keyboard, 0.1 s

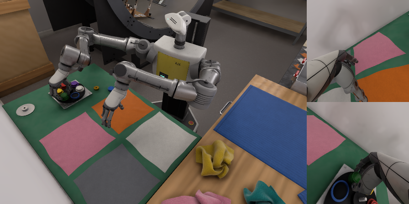R -456 723 734, 0 100 0, -67 0 -74, 33, tips 14 25 134, 26 74 135, 6 75 136, -11 46 60. L -156 688 574, 0 100 0, 50 0 87, 104, tips 9 10 133, 25 -112 135, 7 -113 135, -11 -113 131. Base. Camera 1593, 4 71 70, 100 -6 0

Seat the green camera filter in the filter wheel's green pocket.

R> z7 thumb -1 -5 0 index 1 5 0 middle 0 5 0
